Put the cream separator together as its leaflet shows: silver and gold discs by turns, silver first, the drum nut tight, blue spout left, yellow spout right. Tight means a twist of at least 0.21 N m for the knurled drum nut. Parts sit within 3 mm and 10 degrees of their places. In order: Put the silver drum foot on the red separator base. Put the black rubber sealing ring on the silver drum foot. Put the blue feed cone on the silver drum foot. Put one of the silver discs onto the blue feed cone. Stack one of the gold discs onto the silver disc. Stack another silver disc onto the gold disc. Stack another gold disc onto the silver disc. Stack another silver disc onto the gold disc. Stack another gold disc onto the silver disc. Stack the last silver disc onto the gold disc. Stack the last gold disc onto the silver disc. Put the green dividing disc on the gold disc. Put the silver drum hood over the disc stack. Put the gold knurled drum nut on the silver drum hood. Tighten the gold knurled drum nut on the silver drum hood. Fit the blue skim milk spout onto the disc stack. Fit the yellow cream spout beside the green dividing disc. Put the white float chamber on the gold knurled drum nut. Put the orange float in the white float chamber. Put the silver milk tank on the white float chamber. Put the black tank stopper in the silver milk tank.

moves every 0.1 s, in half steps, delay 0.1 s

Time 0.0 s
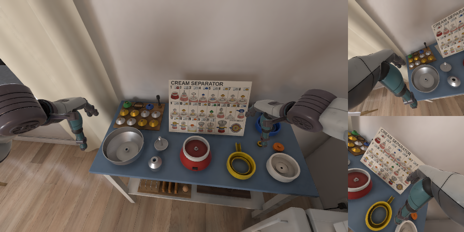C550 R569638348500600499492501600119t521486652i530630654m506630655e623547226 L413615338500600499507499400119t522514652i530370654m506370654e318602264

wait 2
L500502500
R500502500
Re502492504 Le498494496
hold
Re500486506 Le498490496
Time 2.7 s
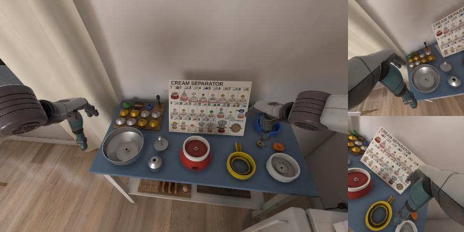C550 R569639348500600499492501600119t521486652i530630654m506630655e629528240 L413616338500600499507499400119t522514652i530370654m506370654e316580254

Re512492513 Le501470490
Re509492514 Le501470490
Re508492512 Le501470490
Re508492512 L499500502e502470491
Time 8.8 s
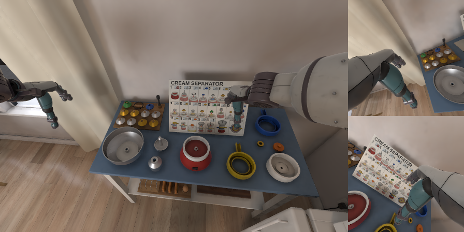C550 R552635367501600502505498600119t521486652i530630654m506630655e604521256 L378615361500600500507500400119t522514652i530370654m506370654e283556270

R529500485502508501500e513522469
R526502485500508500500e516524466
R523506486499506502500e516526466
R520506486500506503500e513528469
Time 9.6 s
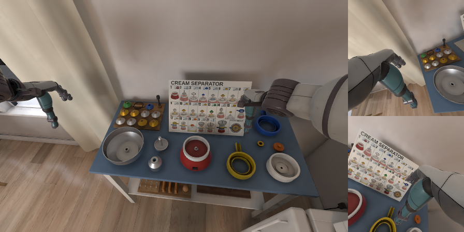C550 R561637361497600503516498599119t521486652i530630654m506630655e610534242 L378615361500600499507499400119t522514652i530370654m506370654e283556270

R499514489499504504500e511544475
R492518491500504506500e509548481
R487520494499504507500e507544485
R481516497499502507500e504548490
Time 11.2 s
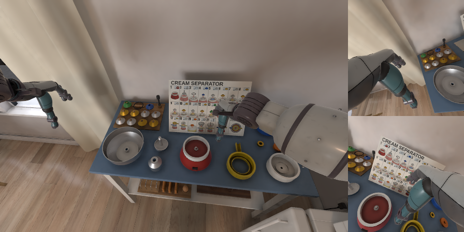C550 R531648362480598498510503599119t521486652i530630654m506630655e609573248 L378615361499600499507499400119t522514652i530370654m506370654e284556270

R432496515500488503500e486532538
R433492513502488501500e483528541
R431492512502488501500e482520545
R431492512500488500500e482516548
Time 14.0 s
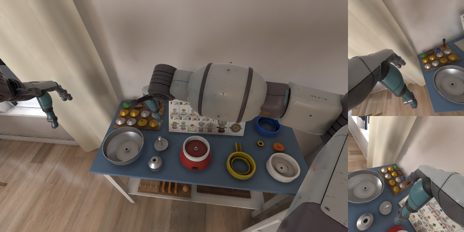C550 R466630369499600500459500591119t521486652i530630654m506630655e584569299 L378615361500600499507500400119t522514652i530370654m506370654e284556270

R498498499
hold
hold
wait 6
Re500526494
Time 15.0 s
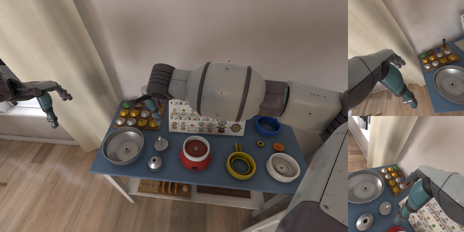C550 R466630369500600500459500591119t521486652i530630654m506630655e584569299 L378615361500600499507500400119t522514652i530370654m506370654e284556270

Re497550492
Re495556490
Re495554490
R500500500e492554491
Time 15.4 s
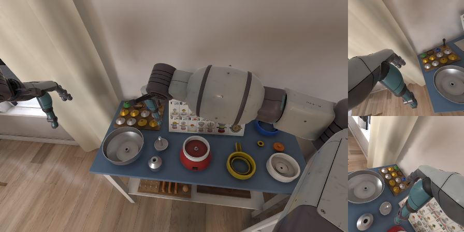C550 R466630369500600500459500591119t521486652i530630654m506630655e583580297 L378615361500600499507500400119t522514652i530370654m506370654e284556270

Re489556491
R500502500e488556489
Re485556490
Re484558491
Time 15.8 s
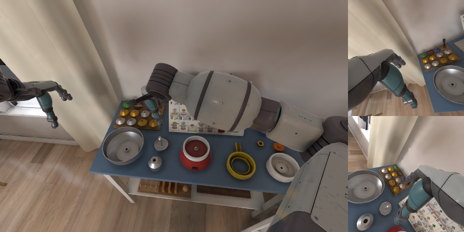C550 R466630369500600500459500591119t521486652i530630654m506630655e580592295 L378615361500600500507500400119t522514652i530370654m506370654e284556270

Re481558491
Re478560489
Re474560488
Re471562488
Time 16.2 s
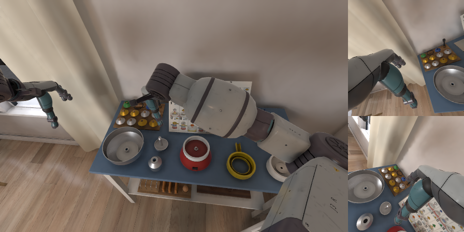C550 R466630369499600500458500591119t521486652i530630654m506630655e576605292 L378615361500600500507500400119t522514652i530370654m506370654e284555270

Re467564490
R501502498e464564490
Re461562490
R498502499e457562489
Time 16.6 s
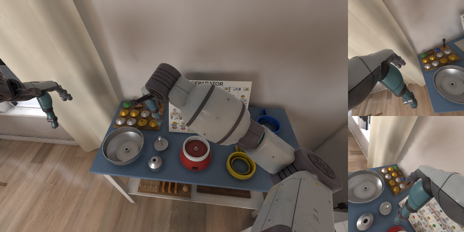C550 R466630369499600500458500591119t521486652i530630654m506630655e571615290 L378615361500600499507500400119t522514652i530370654m506370654e283556270

Re451562489
Re447562488
Re443562490
Re438558489
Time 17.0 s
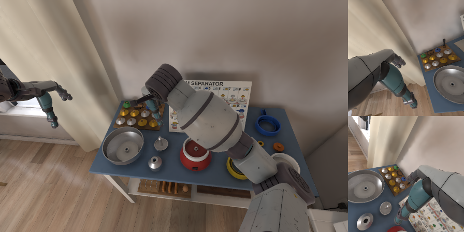C550 R466630369499600500458499591119t521486652i530630654m506630655e558632286 L378615361500600500507500400119t522514652i530370654m506370654e283556270

R500502500e435556489
R500500500500500497500e433552489
Re428552491
Re426548491
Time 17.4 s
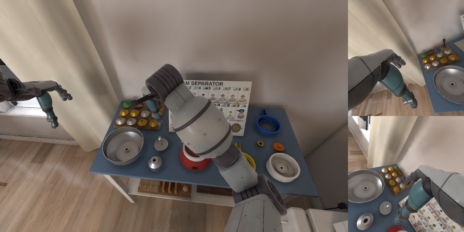C550 R466630369499600500458500591119t521486652i530630654m506630655e544644283 L378615361500600499507499400119t522514652i530370654m506370654e284556270

Re436538492
hold
hold
R500502500
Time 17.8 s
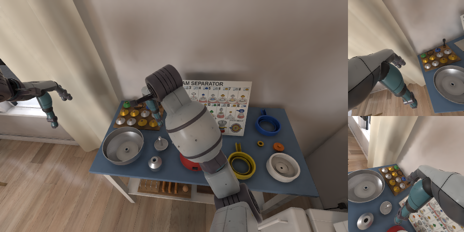C550 R466630369500600500458500591119t521486652i530630654m506630655e536649281 L378615361500600500507500400119t522514652i530370654m506370654e284556270

hold
R500500500
hold
Ri501500500
Ri502500500m501500500
Ri503500500m502500500
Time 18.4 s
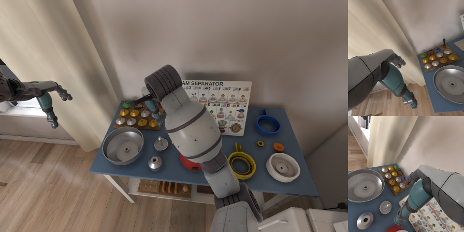C550 R466630369500600500458500591119t521486652i531629654m506630655e536649281 L378615361500600499507500400119t522514652i530370654m506370654e284556270

Rm503500500
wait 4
R500502500t500502501i501495501m500498500
R500506500t500505501i501492501m500494500
R500508500499502502500t500508501i500490500m500491500
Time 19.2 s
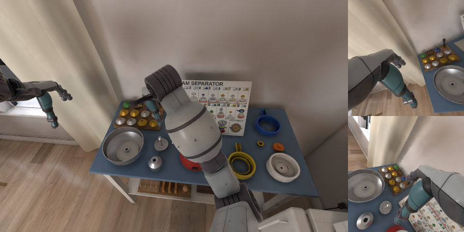C550 R466630369500600500458500591119t521487652i534626654m509629654e536649281 L378615361500600499507500400119t522514652i530370654m506370654e284556270

R500510500t500510501i500490500m500490500
R500514500500502500500t500511501i500490500m500490500
R500518500i500490500m500490500
R501520498500502500500i500490500m500489500
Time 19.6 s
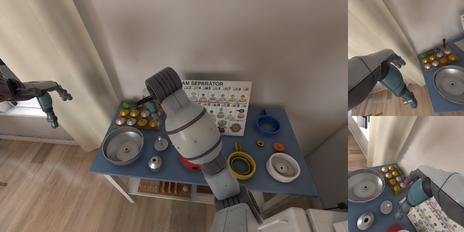C550 R466633369500600500460500591097t522498655i534614655m509618654e536650280 L378615361500600499507500400119t522514652i530370654m506370654e284556270

R501522498500504500500t500502498i500490500m500489500
R500526500t500505499i500490500m500489500
R498528499501504498500t500509500i500489500m500490500
R500530500t500510500i500489500m500490500
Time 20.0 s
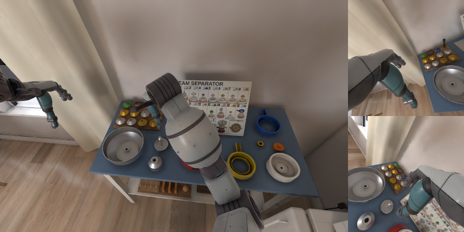C550 R466638369500600500462500592074t522506653i534599655m509602654e536652276 L378615361500600499507500400119t522514652i530370654m506370654e284556270

R500532500502504501500t500511500i500489500m500489500
R500534500502504501500t500510500i500489500m500489500
R500532497500504500500t500510500i500495500m500489500
R500532497500504500500t500511500i500496500m500495500
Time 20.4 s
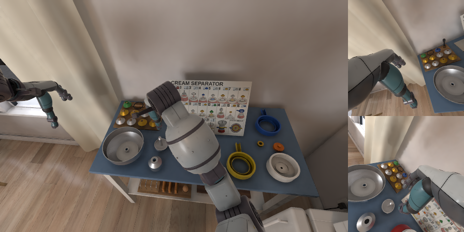C550 R466645369500600500464499593048t522519653i534585655m509588655e536655271 L378615361500600499507499400119t522514652i530370654m506370654e284556270

R498534499500504500500t500511500m500496500
R500534500500504500500t500500499m500499500
R500532500502504501500t500505499i500496499m500495499
R501532498502504501500t500502500i500501500m500499500
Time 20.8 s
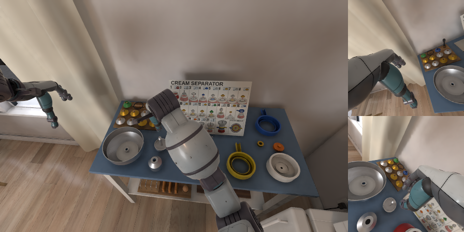C550 R466652369500600500467500595035t522527653i534582655m509583655e536657267 L378615361500600499507500400119t522514652i530370654m506370654e284556270

R501532498501504498500t500504500i500501500m500501500
R501534498501504498500t499500500m500502500
R500534500500504500500t500506499i500497499m500497499
R500532500502504501500t500501500i500501500m501500500
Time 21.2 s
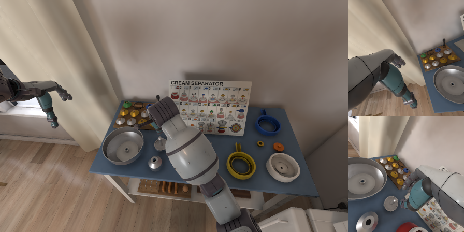C550 R466659368500600501470499595032t521531653i534582654m509583654e536659263 L378615361500600499507500400119t522514652i530370654m506370654e284556270

R498532499502504501500t500501500i500500501
R498532499500504500500t500505500i500498500m500499500
R500530500500504500500t500499500i500499500m500501500
R500528500t500499501i500501500
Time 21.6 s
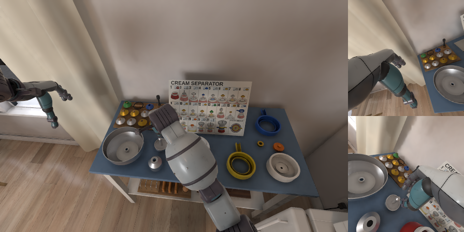C550 R466666368499600501473499596025t522535653i534581654m509581654e535660259 L378615361500600500507500400119t522514652i530370654m506370654e284556270

R501524498501502498500
R501518498501502498500
R500518500500502500500
R500516500
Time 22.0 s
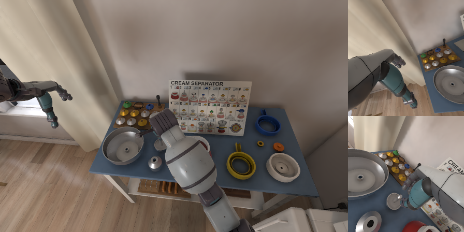C550 R466671368500600501475499597029t521533654i534582655m509583654e535661256 L378615361500600499507500400119t522514652i530370654m506370654e284556270

R500512500
R500508500
R500506500
R500504500
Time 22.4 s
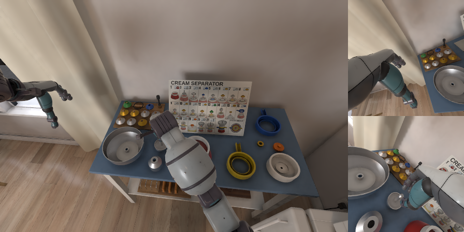C550 R466673368499600501475499597029t521533654i534582655m509583654e535662256 L378615361500600499507500400119t522514652i530370654m506370654e284556270

hold
hold
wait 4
R497512500
R496526502
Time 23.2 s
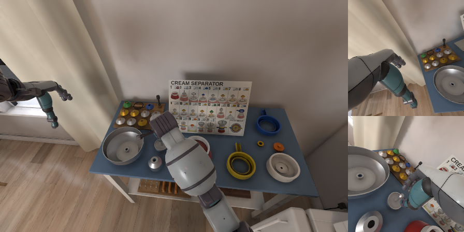C550 R466674369499600501475499597029t521533654i534582655m509583654e535662255 L378615361500600499507500400119t522514652i530370654m506370654e284556270

R496540502
R497544503
R497540503
R499532502
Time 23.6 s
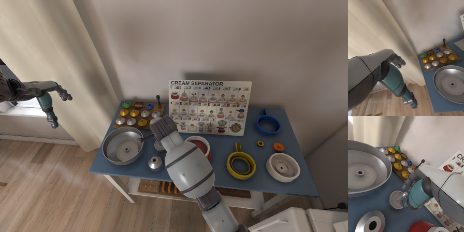C550 R465681369499600501475499597029t521533654i534582655m509583654e534663253 L378615361500600499507500400119t522514652i530370654m506370654e284556270

R500518500
hold
R500500500
hold
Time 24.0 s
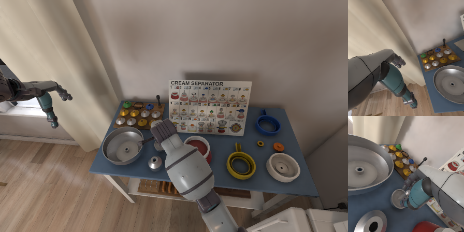C550 R465685369499600501475499597029t521533654i534582655m509583654e533663252 L378615361500600500507500400119t522514652i530370654m506370654e284556270

Rt500503500i500498500m500499501
Rt500507500i500495500m500496501
Ri500494500m500495500
Rt500506500i500494500m500494500
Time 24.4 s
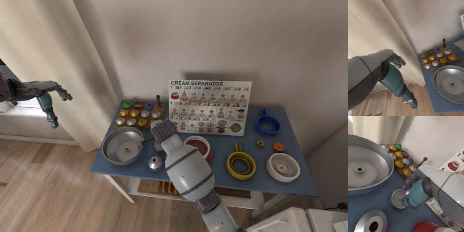C550 R465686369499600501475499597020t522538654i534578655m509579655e533663252 L378615361500600499507500400119t522514652i530370654m506370654e284556270

Rt500506500i500494500m500494500
Rt500506500i500494500m500494500
Rt500506500i500494500m500494500
Rt500500499i500494499m500494499
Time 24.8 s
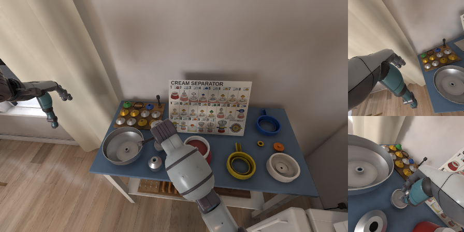C550 R465685369499600501475499597008t522543654i534571655m510573655e534663252 L378615361500600499507500400119t522514652i530370654m506370654e284556270

Rt500503499i500498499m499498499
Rt501511496i499497498m499496497
Rt501519494i498495498m499494496
Rt502522493i498492497m499491496
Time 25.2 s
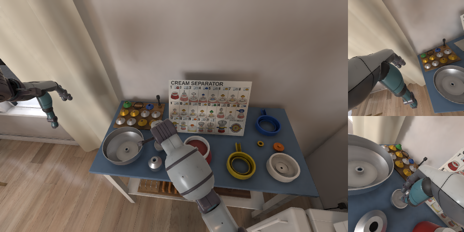C550 R465686369499600501475499597006t522545653i534569654m509571654e534663252 L378615361500600499507499400119t522514652i530370654m506370654e284556270

Rt502520493i498491497
Rt502518494
Rt501515495i498492497m500492496
Rt501512496i499494498m500493497
hold
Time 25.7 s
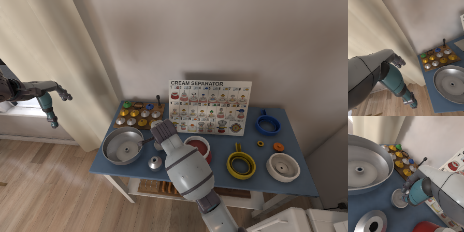C550 R465686369499600501475499597004t522546653i534569654m508571654e534663252 L378615361500600499507500400119t522514652i530370654m506370654e284556270

R500496500
R500484500t500513496
R500466500
R500438500
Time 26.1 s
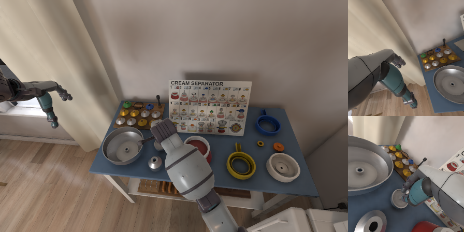C550 R465683369499600501475499597004t522546653i534569654m508571654e534663252 L378615361500600499507500400119t522514652i530370654m506370654e284556270

R501416498t501514496i498493498
R512404495t501516495m500492497
R529408491t501518494i498491497m500491496
R555428479
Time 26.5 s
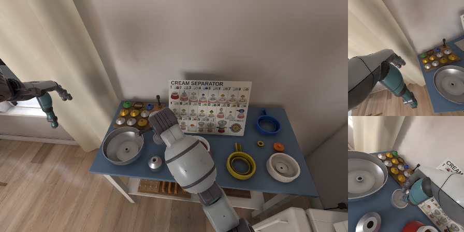C550 R468663368499600502475498597004t522547653i534569655m509572655e536660259 L378615361500600499507499400119t522514652i530370654m506370654e284556270

R580452469
R594478462
R598492461
R598500461
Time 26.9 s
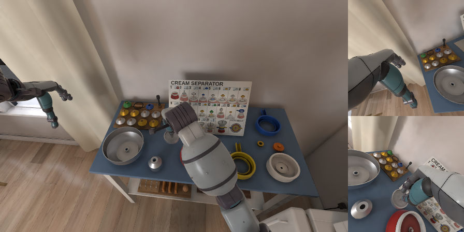C550 R487657361499600502475498597003t522547653i534569655m509572655e550656251 L378615361500600500507500400119t522514652i530370654m506370654e284556270

R597500462e559482432
R592502464
R581504467
R558512476
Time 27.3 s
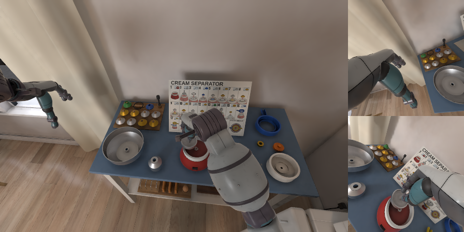C550 R506658354499600501475498597003t522547653i534569655m509572655e562652236 L378615361500600500507500400119t522514652i530370654m506370654e283556270

R532520488
R512518495
hold
hold
